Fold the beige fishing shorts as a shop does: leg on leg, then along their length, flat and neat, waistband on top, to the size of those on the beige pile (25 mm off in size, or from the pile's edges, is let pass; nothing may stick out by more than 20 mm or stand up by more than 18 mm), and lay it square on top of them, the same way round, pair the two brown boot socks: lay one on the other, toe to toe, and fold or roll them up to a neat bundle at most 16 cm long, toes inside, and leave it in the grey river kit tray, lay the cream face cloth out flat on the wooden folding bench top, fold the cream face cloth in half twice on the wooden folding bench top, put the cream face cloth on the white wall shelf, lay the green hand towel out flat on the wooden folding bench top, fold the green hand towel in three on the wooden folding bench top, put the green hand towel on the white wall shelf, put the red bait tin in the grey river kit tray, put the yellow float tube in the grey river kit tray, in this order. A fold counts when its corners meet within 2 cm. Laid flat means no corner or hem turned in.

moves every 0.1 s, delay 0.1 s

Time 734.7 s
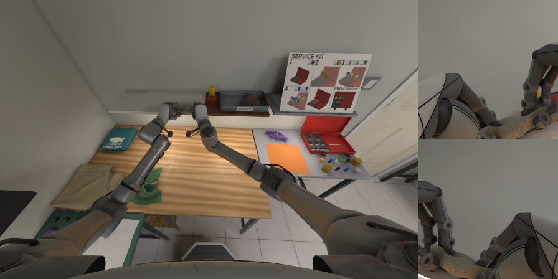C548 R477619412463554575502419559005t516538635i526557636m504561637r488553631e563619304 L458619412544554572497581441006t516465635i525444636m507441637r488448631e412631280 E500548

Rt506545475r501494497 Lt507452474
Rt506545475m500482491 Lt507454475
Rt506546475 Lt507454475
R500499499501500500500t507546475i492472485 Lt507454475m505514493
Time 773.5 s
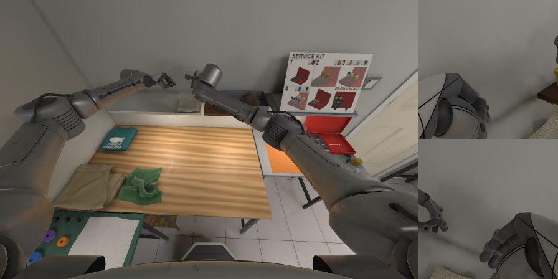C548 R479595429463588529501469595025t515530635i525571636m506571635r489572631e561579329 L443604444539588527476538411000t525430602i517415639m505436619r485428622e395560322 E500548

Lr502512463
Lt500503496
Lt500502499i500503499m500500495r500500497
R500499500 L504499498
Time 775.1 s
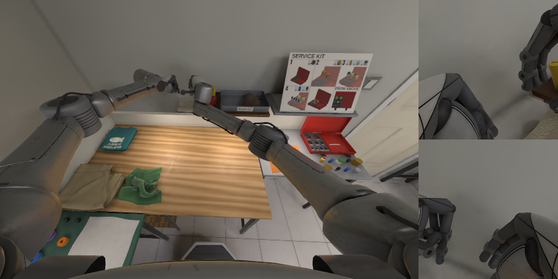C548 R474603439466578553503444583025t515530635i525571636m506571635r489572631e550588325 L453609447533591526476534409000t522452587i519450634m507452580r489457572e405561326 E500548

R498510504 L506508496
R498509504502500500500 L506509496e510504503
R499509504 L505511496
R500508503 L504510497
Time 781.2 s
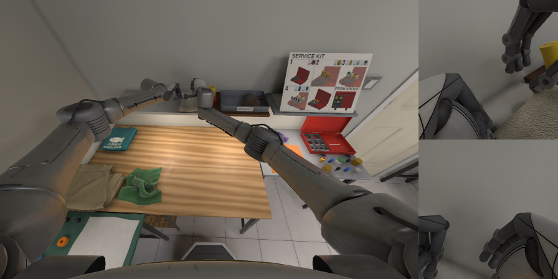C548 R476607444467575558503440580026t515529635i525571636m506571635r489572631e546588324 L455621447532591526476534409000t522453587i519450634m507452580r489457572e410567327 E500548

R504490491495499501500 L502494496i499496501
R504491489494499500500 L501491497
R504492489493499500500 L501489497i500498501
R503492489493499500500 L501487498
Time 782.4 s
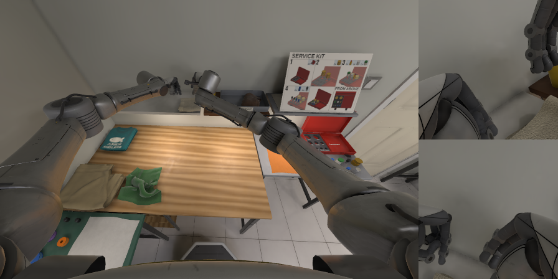C548 R479597432463586535501463593025t515530635i525571636m506571635r489572631e560581328 L454611446532591526476534409000t522452587i519448634m507452580r489457572e404561326 E500548

R504492491494500500500 L499493489e494498498
R502495493496499500500 L499493490e495496498
L499492491e496498498
L499493490
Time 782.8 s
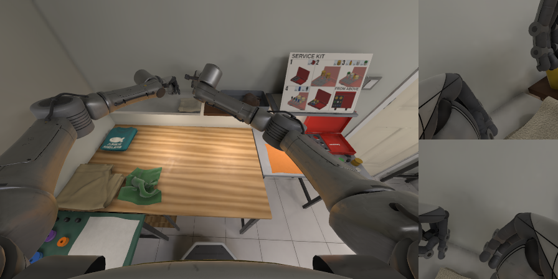C548 R479595429463588529501469595025t515530635i525571636m506571635r489572631e561579329 L453609444531591526477534409000t522452587i519448634m507452580r489457572e400560324 E500548

L499494491
L500496493
hold
L502498497
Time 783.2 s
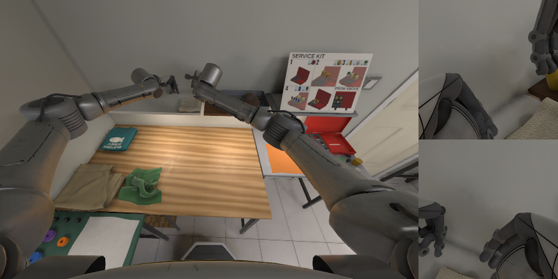C548 R480595429463588529501469595025t515530635i525571636m506571635r489572631e561579329 L452607441532591526477534409000t522452587i519448634m507452580r489457572e397560323 E500548

hold
hold
hold
L501499498
hold
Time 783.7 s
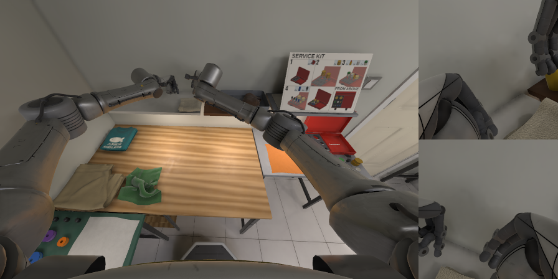C548 R480595429463588529501469595025t515530635i525571636m506571635r489572631e561579329 L452607441532591526477534409000t522452587i519448634m507452580r489457572e397560323 E500548

L501499498
R501499499
hold
R501499498
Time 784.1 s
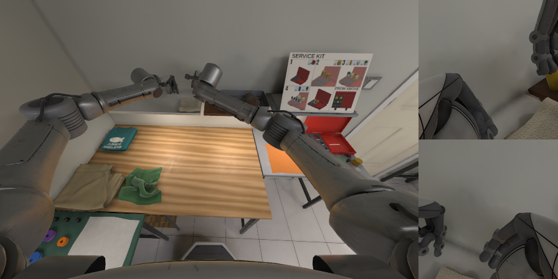C548 R479595429463588529501469595025t515530635i525571636m506571635r489572631e561579329 L452607441532591526477534409000t522452587i519448634m507452580r489457572e397560323 E500548

R503499497 L504500496
R506498496 L509503495
R508498496 L513505494
R509498496 L514506494
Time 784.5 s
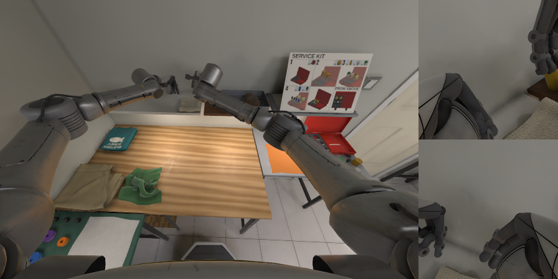C548 R480595429463588529501469595025t515530635i525571636m506571635r489572631e562579329 L453608441532591526477534409000t522452587i519448634m507452580r489457572e397560323 E500548

R508497496 L513506494
R507497495 L513506494
R508498495 L512505494
R508498495 L512506494
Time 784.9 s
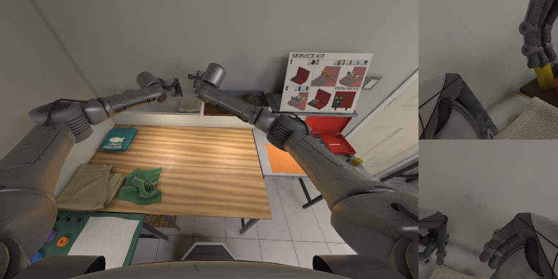C548 R483594428463588529501469595025t515530635i525571636m506571635r489572631e565580329 L458611439532591526477534409000t522452587i519448634m507452580r489457572e398564323 E500548

R508498496 L513506494
R508498496 L513506494
R507498496 L510505495
L506505496
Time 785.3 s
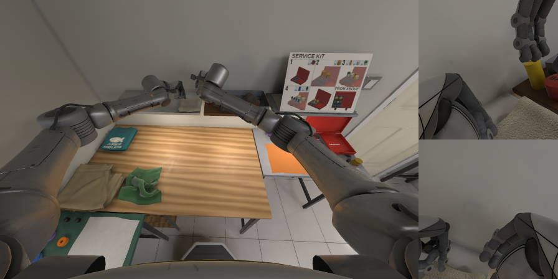C548 R486594426463588529501469595025t515530635i525571636m506571635r489572631e568581328 L463613438532591526477534409000t522452587i519448634m507452580r489457572e400568323 E500548

L503504497
L501503498
L501503498
L501504498
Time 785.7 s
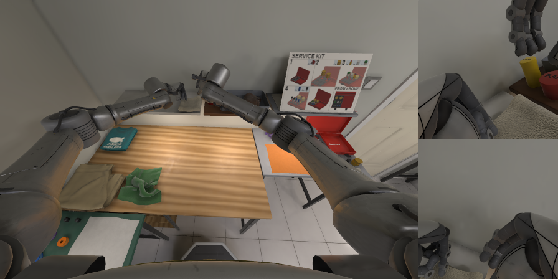C548 R487594426463588529501469595025t515530635i525571636m506571635r489572631e569581328 L464616437532591526477534409000t522452587i519448634m507452580r489457572e401570323 E500548

L501504498
L501503497
L501502497
hold
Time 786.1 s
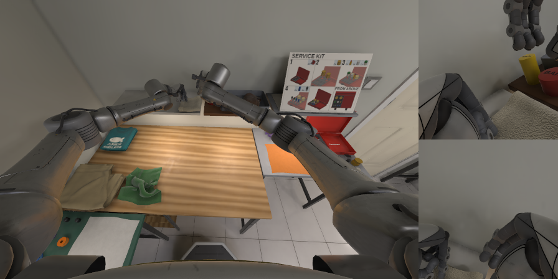C548 R487594426463588529501469595025t515530635i525571636m506571635r489572631e569581328 L464618437532591526477534409000t522452587i519448634m507452580r489457572e401571322 E500548

L500500499
L499500500i500501500
L499499501
L499499501
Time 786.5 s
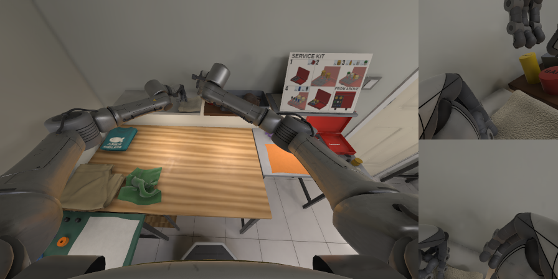C548 R487594426463588529501469595025t515530635i525571636m506571635r489572631e569581328 L464618438532591526477534409000t522452587i519449634m507452580r489457572e401571323 E500548

L499499501
L498499502
L498499502
L499499501i500498500
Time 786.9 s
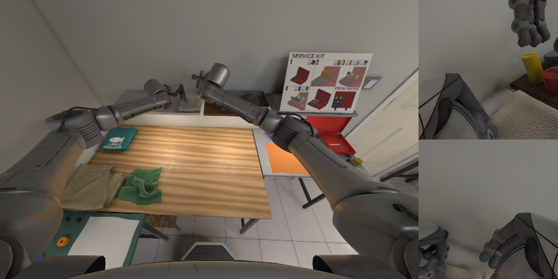C548 R487594426463588529501469595025t515530635i525571636m506571635r489572631e569581328 L463618439532591526477534409000t522452587i519450634m507452580r489457572e402570323 E500548

L499500501
L499499501i499498500
L499499501i500501500
L499499501i500503499
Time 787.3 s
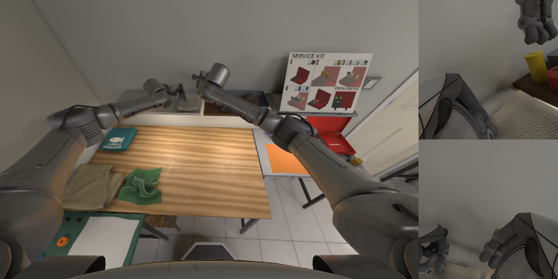C548 R487594426463588529501469595025t515530635i525571636m506571635r489572631e569581328 L461618441532591526477534409000t522452587i519449634m507452580r489457572e403569324 E500548

L499499501i501504499
L499499501i501504499
L499499500i500503499
Li499500500
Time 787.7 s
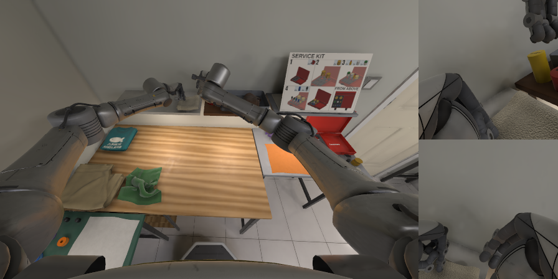C548 R487594426463588529501469595025t515530635i525571636m506571635r489572631e569581328 L461618442532591526477534409000t522452587i520453633m507452580r489457572e404568325 E500548

hold
hold
Li500499500
Li499498500
L501498497i499497501
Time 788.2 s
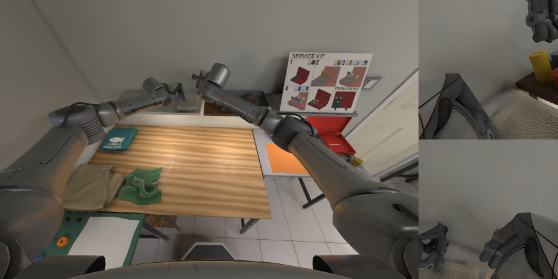C548 R487594426463588529501469595025t515530635i525571636m506571635r489572631e569581328 L460618443532591526477534409000t522453587i519453632m507452580r489457572e405568325 E500548

L501496497
L501494497e505494505
L502493497i500500499e505492505
L501490497i500502499
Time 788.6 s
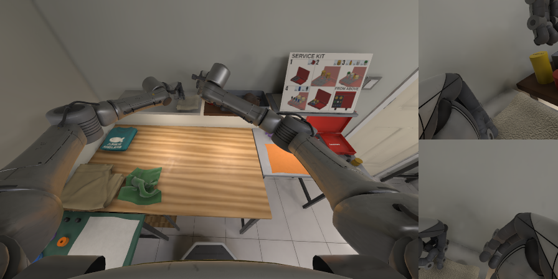C548 R487594426463588529501469595025t515530635i525571636m506571635r489572631e569581328 L460617443532591526477534409000t522452587i519451633m507452580r489457572e404567325 E500548

L500487497i500498501
L498486497i499497502
L497486497
L492489496501501499500
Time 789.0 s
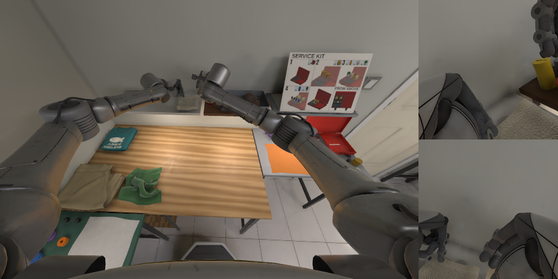C548 R487594426463588529501469595025t515530635i525571636m506571635r489572631e569581328 L459612443532591526477534409000t522452587i519449634m507452580r489457572e403564325 E500548

L487493495502502499500
L482495494502502499500
L482495494502502498500
L482495494503502498500
